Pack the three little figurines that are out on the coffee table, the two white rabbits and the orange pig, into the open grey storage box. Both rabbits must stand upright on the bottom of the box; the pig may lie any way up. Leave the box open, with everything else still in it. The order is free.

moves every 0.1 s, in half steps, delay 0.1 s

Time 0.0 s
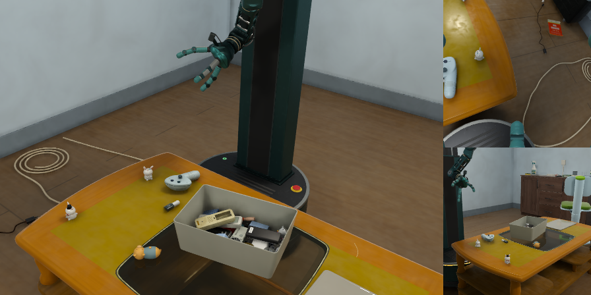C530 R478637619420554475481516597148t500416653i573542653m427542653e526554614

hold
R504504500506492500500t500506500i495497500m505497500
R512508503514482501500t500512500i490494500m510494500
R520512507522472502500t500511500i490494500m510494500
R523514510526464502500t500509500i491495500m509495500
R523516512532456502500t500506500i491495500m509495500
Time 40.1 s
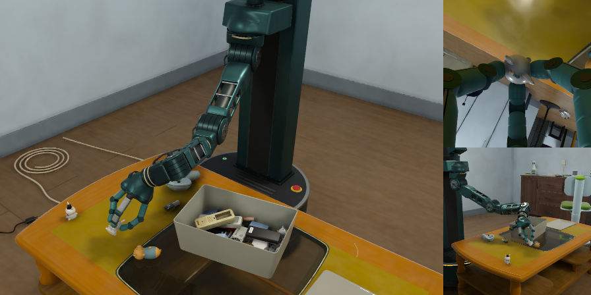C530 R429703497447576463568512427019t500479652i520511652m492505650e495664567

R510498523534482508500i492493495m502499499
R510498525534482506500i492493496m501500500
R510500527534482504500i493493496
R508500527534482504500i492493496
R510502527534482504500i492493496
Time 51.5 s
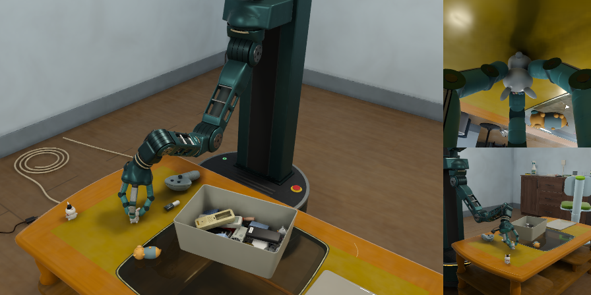C530 R436715525489593465588493453027t500480653i519511653m480512653e491683589

Rt500504498i495497497m506497497
Rt500508496i491495495m511494495
Rt500509497i491495495m511493495
Rt500507497
hold
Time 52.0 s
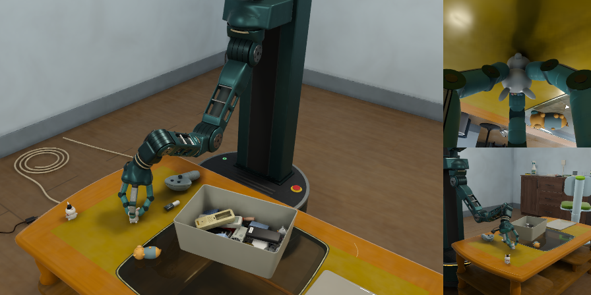C530 R436715525489593465588493453023t500482652i516510652m481511652e491683589

Rt500507497
hold
hold
R500476500
R500448500
R500422500
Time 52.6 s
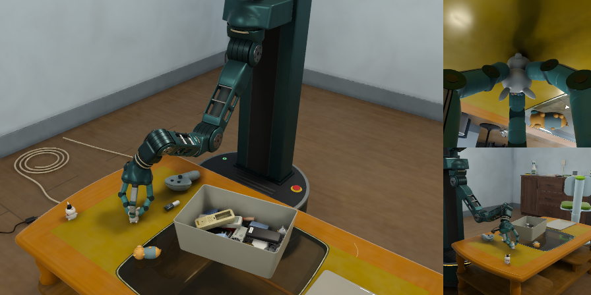C530 R436713525489593465588493453023t500482652i516509652m481511652e491683588

R500412500
R504400496500496500500
R513398493500494500500
R535408480500490500500
R559424466500490500500
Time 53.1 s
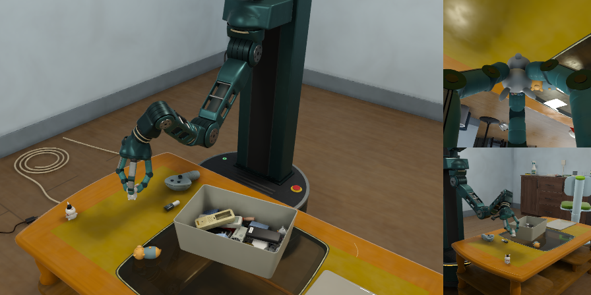C530 R437690524489593464589493455023t500482652i516509652m481511652e487674582

R577452455500490500500
R588476450500490500500
R594494446500492500500
R596498445500492498500
R596500445500492498500
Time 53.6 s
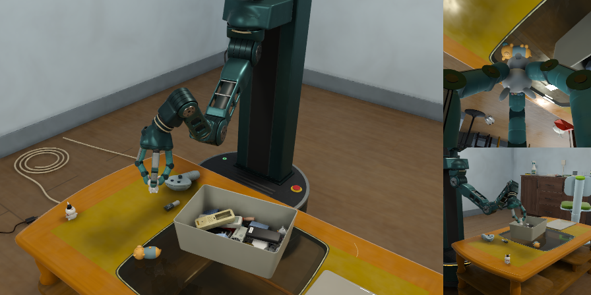C530 R460678511492593464593493463023t500482652i516509652m481511652e499667571

R594500446500492500500
R590500450500492500500
R584500452500492500500
R575506457498492500500
R565512462498492500500
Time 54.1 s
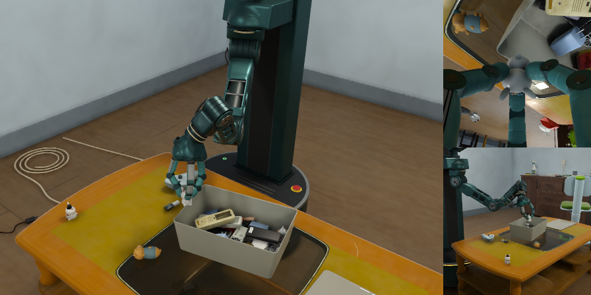C530 R481679499495593464595493469023t500482652i516509652m481511652e510664566

R546526475500494498500
R529538484500496498500
R515540491
R504532496
R500518500
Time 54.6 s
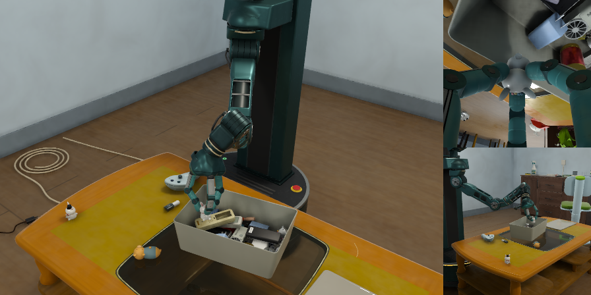C530 R492686492497593463596493474023t500482652i516509652m481511652e516665565

hold
hold
hold
R500518502
R498538502500504500500
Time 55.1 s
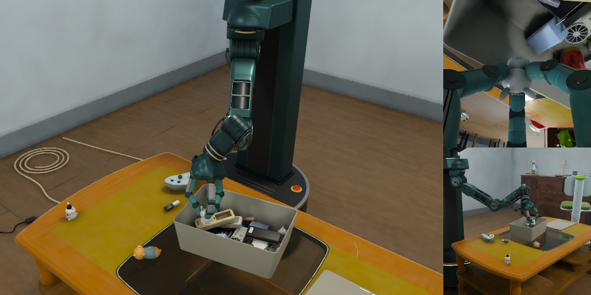C530 R492688492497593463596493474023t500482652i516509652m481511652e516666566

R498552502
R500556500500504502500
R500558500
R500554500
R500546500
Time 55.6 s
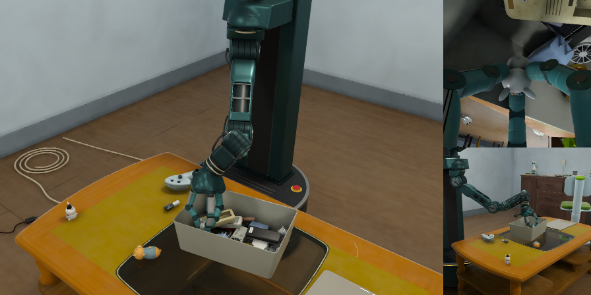C530 R492701493495593463596493471023t500482652i516509652m481511652e517671570

R500540502
R500534502
R500528500
R500522500
R500516500
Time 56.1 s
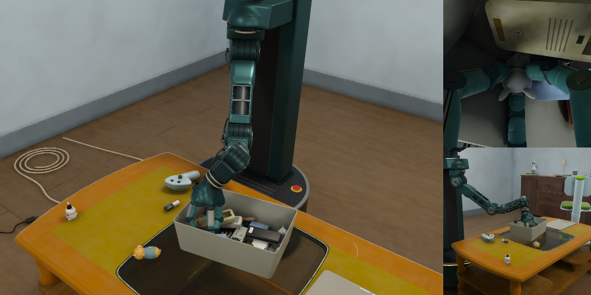C530 R492711493495593463596493471023t500482652i516509652m481511652e517675572

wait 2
R500500500
hold
Rt500506497i494497497m508496497
Rt500502499i498499499m503499499
Rt500499500i501500500m499500500
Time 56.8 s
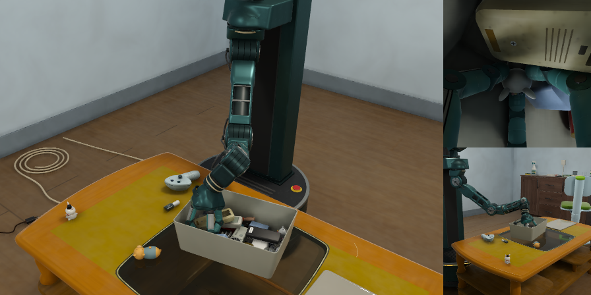C530 R492714493495593463596493471023t500482652i516509652m481511652e517675573

Rt500499500i501501500m499501500
Rt500498500i502501500m499501500
Rt500498500i502501500m498501500
Rt500498500i502501500
Rm498501500
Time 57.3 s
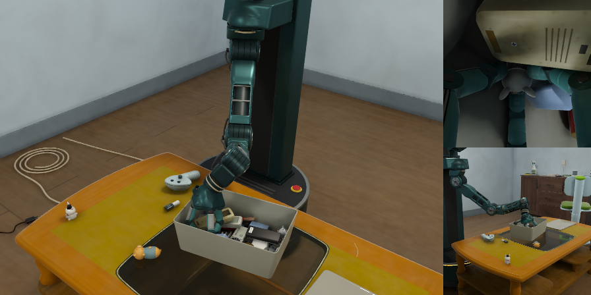C530 R492714493495593463596493471027t500479652i518511652m480512652e517675573

R500498500m497501500
R500490502
R500480502
R500468502m498501500
R500458502t500498500i501501500m501500500
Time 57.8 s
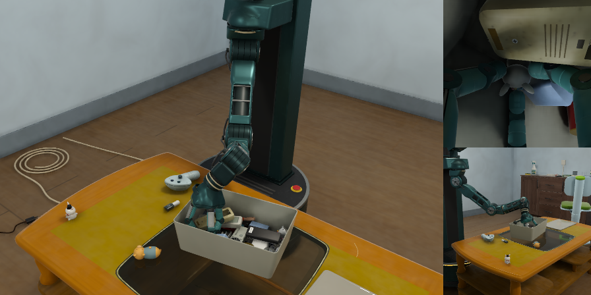C530 R492712493495593463596493471031t500478652i520511652m477513652e517675572

R500450502m502499500
R500442500
R500438498
R500442500
R500446500
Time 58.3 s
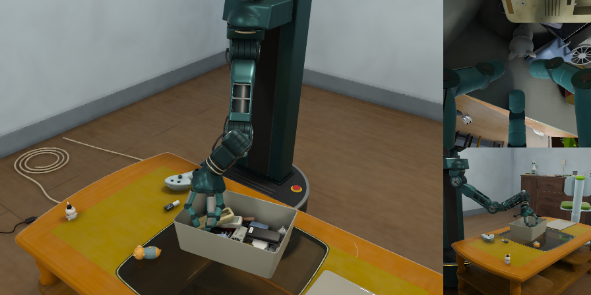C530 R492698493495593463596493471032t500476652i521512652m479512652e517671569

R500454500
R500472500
R500490500
hold
hold
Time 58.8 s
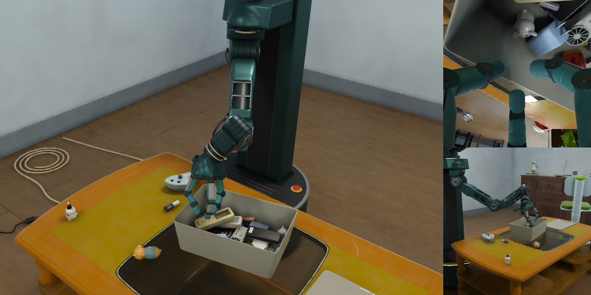C530 R492689493495593463596493471032t500476652i521512652m479512652e517667567

R492480497506494506500t500496500i503502500m497501500
R482464495509486513500t500491500i508505500m493504500
R463468491511480519500t500488500i510506500m490506500
R439484488513476521500
R423496485513476521500t500496500
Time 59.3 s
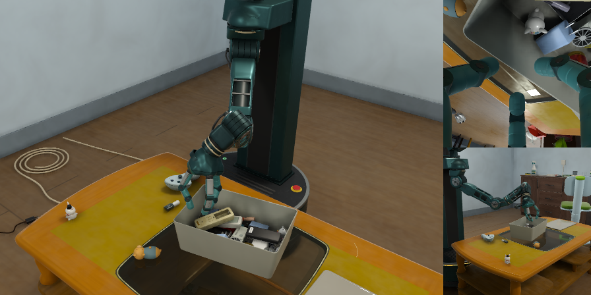C530 R488683492491594468598503480046t500468652i527516652m473515652e516662564

R419500482512476523500
R419504484512476523500
R419504482513476521500
R423512485515476519500
R433520485515476519500
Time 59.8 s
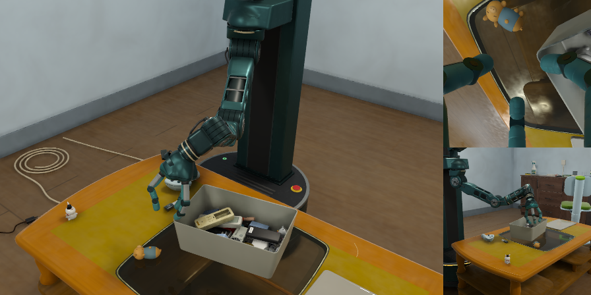C530 R467683488479595477597523503056t500464652i531518652m468518652e508657563

R447532488515476519500
R459542489513478519500
R474548492511482515500
R484548495505488508500
R492540497502494504500
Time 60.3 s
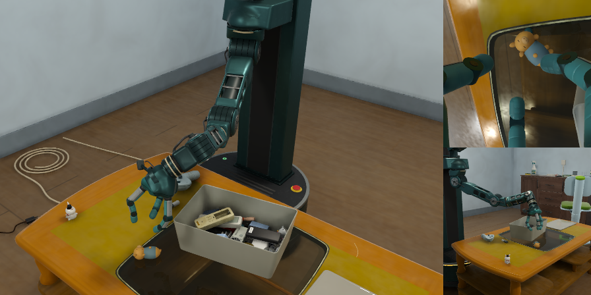C530 R454692486468593484590535526056t500464652i531518652m468518652e504654563

R496530500
R500518500
hold
hold
hold
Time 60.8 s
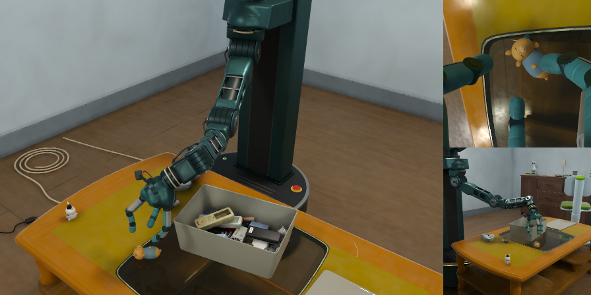C530 R452699485467593484589537529056t500464652i531518652m468518652e503656563

R500498500
hold
Re500508498
R500498500e500518496
Re500524496
Re500524496
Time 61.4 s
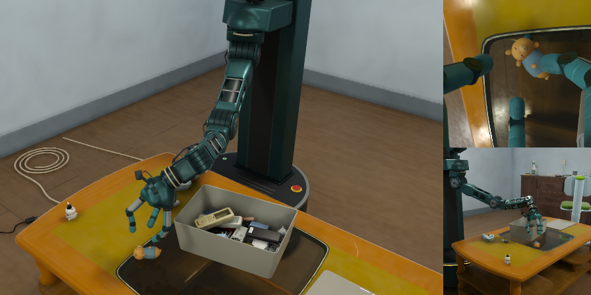C530 R452699485467593484589537529056t500464652i531518652m468518652e503658563

Re498524494
Re498524494
Re498524494
Re498524494
Re498524494
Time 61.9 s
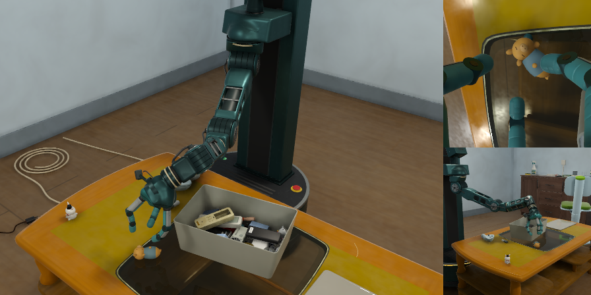C530 R452698485467593484589537528056t500464652i531518652m468518652e503665562

Re498522494
Re498520494
R500502500e498520494
Re498516494
Re500510496
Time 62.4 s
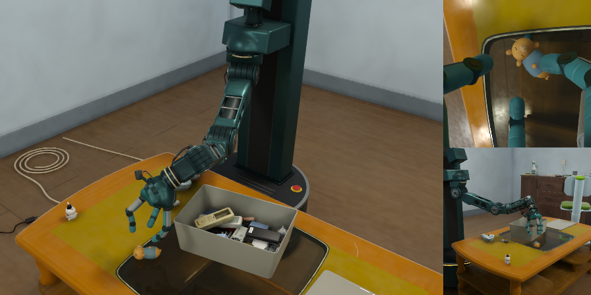C530 R452699485467593484589537529056t500464652i531518652m468518652e503671561

hold
hold
hold
hold
hold
R494520500
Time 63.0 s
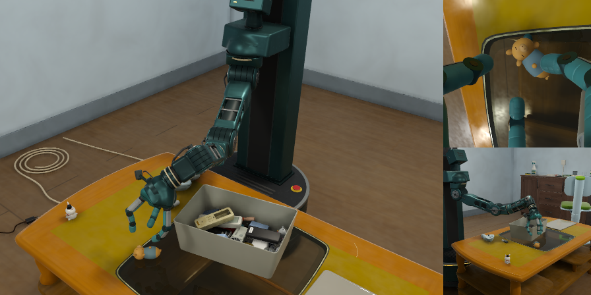C530 R452699485467593484589537529056t500464652i531518652m468518652e503672560

R488542501
R484556501
R484556499500500502500
R488550497
R490546497
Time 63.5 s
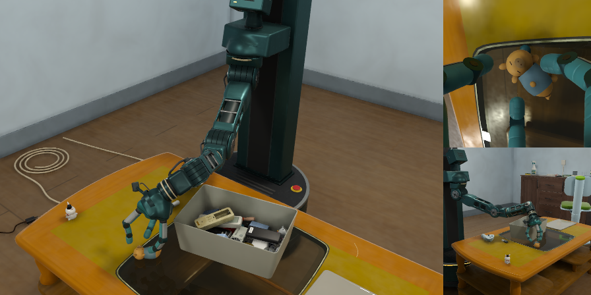C530 R449710485466593484588537528056t500464652i531518652m468518652e501675562

R492536497
R496526500
R498514500
hold
hold
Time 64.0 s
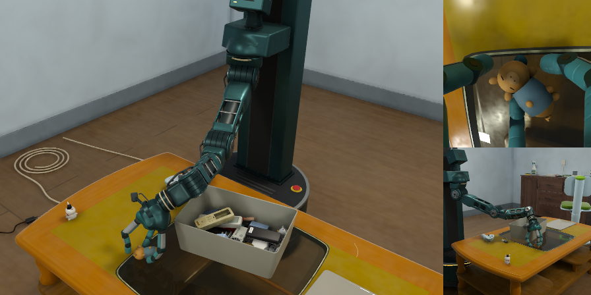C530 R448717485466593484588537529056t500464652i531518652m468518652e501676562

hold
Rt500505500i496498500m504498500
hold
Rt500505500
Rt500505500i496498500m504498500
Rt500505500i496498500m504498500
Rt500505500m504498500
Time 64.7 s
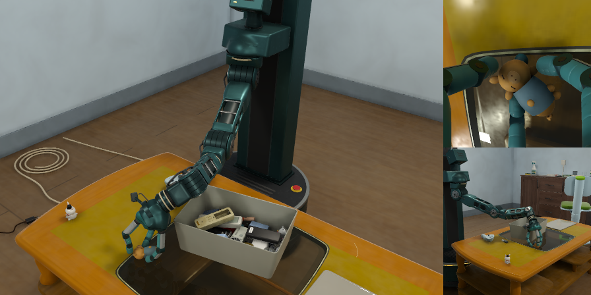C530 R448717485466593484588537528046t500470652i527516652m472516652e501676562

Rt500505500i496498500m504498500
Rt500505500i496498500m504498500
Rt500499500m504498500
Rt500498500i496498500m504498500
Ri501500500m504498500
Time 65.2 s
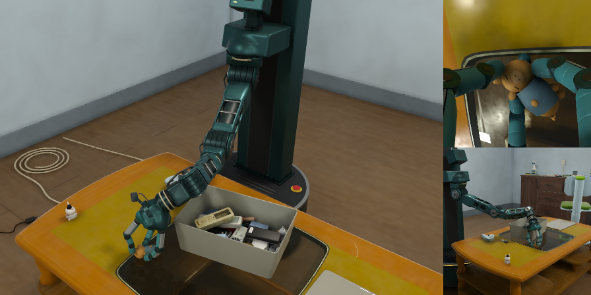C530 R448717485466593484588537528034t500476653i522513652m478513652e501676562

Rm504498500
Rm504498500
Rm504498500
Rm504498500
Rm504497500
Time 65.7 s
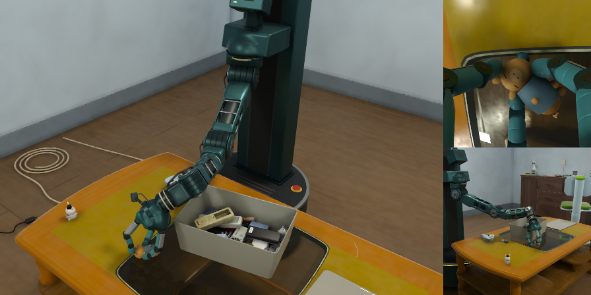C530 R448717485466593484588537528031t500474652i523513652m483510652e501676562

Rm505497500
Rt500504499i496498499m503498498
Rt500506498i493496498m505497497
Rm504498497
Rt500506498i494496498m505497497
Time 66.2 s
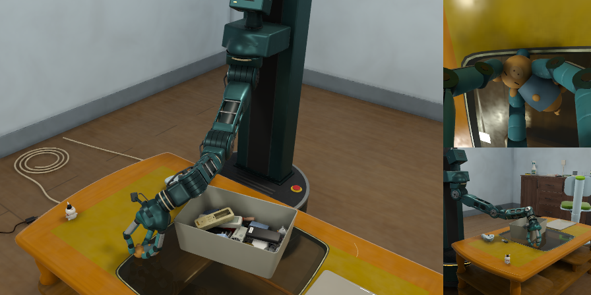C530 R448717485466593484588537528027t500475652i521512652m486508652e501676562

Rt500507497i493496497m506496496
R500502500t500508497i492495496m507495496
Rm507496496
R500502500
Ri493495497
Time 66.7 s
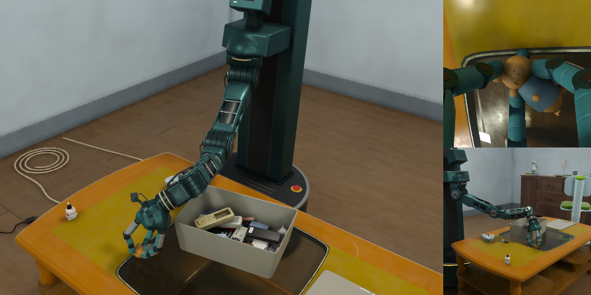C530 R448717485466593484588537528026t500475652i521512652m487508651e501676562

R500504500
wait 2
Rt500509497i491494496m508494496
Rt500510496i490493495m509493495
Rt500511496i489492495m510493495
Ri489492495m509493495
Ri489492495m509493495
Ri489492495m509493494
Ri489492495m509493494
Ri489492495m509493495
Ri489492495m509493495
Ri489492495m509493495
Ri489492495m509492495
Ri490492495m509492495
R500490500i490492495m509492495
R500466500i490492495m509492495
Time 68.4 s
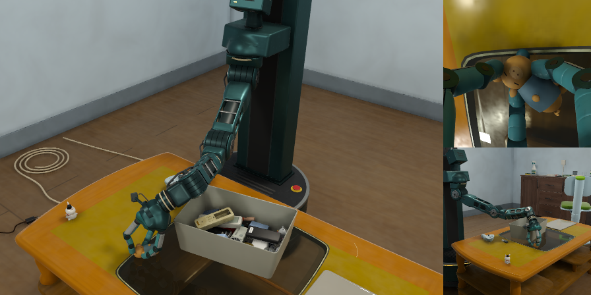C530 R448717485466593484588538528025t500476652i520512651m487507652e501676562

R502436500t500509497i492493496m506493496
R506416500500496500500t500507497i494494497m504494497
R516410501502486498500i494494497m504494497
R530412504502474496500i494494497m504494497
R550424507504466496500t500508497i494494497m505494497
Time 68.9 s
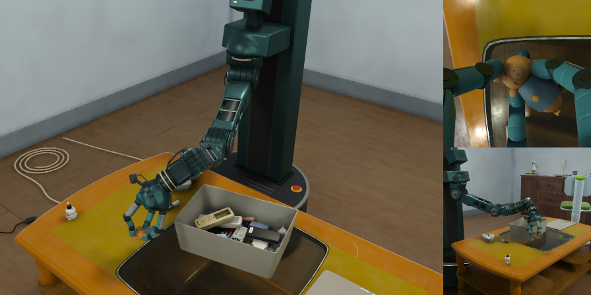C530 R450699485468593482586537535026t500476652i521512652m487508652e501673561

R567442511504464496500t500509497i492493496m506493496
R584460510502464496500t500510496i491492495m507492495
R597478513502464496500t500511496i490491495m509491494
R605488513502466498500i490491495m508491495
R609494514502468498500i490491495m508491495
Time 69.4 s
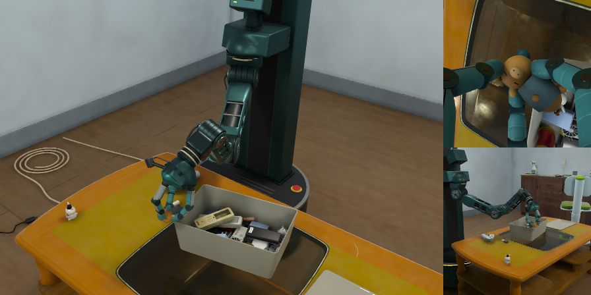C530 R471687487477594475571534561025t500476652i520512651m487507652e506679562

R609498514500468498500i490491495m508491495
R607498513500468498500i490491495m508491495
R584498510500474498500i490491495m508491495
R542500505i490491495m508491495
R510502501i490491495m508491495
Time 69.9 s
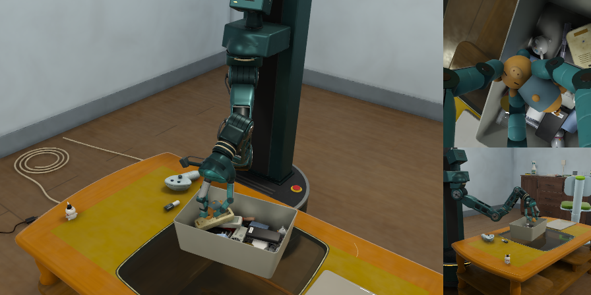C530 R496686490484594470553534578025t500476652i520512651m487507652e517687564

Rt500508497i494494497m503494497
Ri494494497m503494497
Ri494494497m503494497
Ri494494497m504494497
R500500500i494494497m504494497e500498504
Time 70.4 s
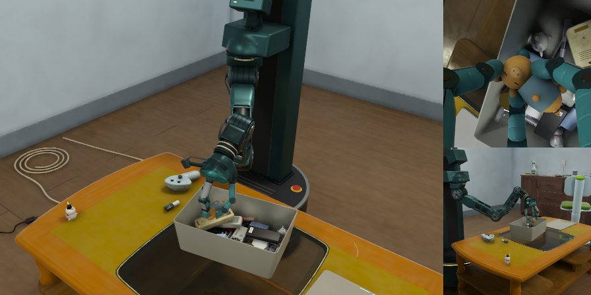C530 R497686490485594470554533578026t500476652i521512652m487508652e518687565

Ri494494497m504494497e500496506
Ri494494497m504494497e501494510
R500502500i494494497m504494497e501492512
Ri494494497m504494497e501490514
Ri494494497m504494497e501488516
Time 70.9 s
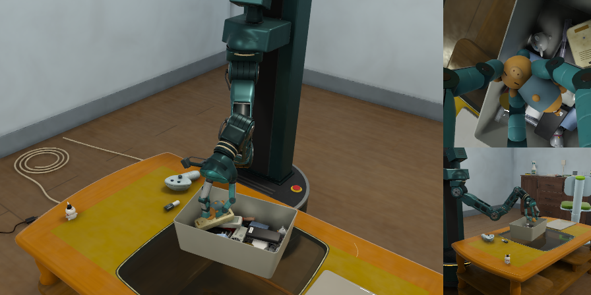C530 R497686490485594470554533578026t500476652i521512652m487508651e518686566

Ri494494497m503494497e501486516
Ri494494497m503494497e501486518
Ri495494497m503494497e501484518
Ri495494497m503494498e501482518
Rt500509496i494493497m503494498e501482518
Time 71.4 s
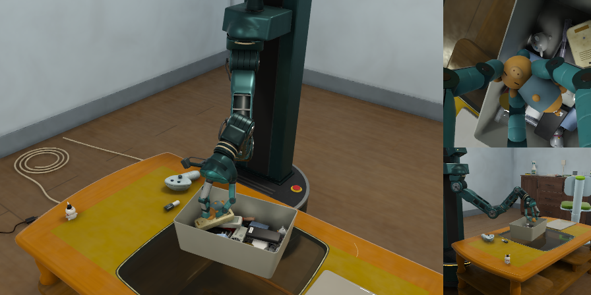C530 R497686490485594470554533578026t500476652i521512652m487508651e518682570

Ri494493497m503494498e501482518
Ri494493497m504494497e501480518
Ri494493497m504494498e501478518
Ri494493497m504494498e501478518
Ri494493497m504494498e501480514
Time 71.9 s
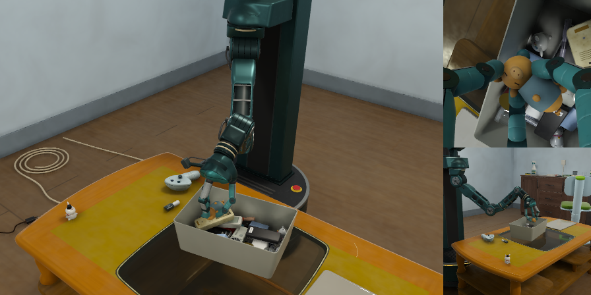C530 R497686490485594470554533578026t500476652i521512652m486508652e518676575

Ri494493497m504494497e501484512
R500498500i494493497m504494497e499488508
R500496500i494493497m504494497e500490506
Ri494493497m504494497e500494504
Ri494493497m504494497
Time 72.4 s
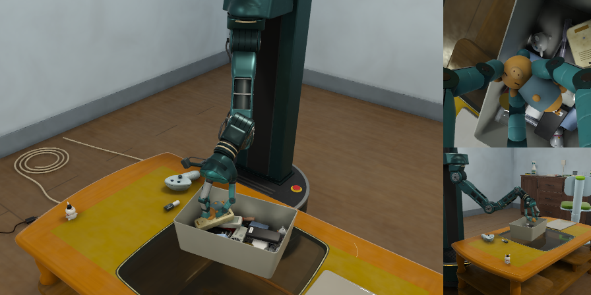C530 R497686490485594470554533578026t500476652i521512652m487508652e518672577

Ri494493497m504494497
Ri494493497m504494497
Ri494493497m504494497
Ri494493497m504494498
R506498500500498500500i494493497m504494498
R540496505498488500500i494493497m504494497
R581496512498476500500i494493497m504494497
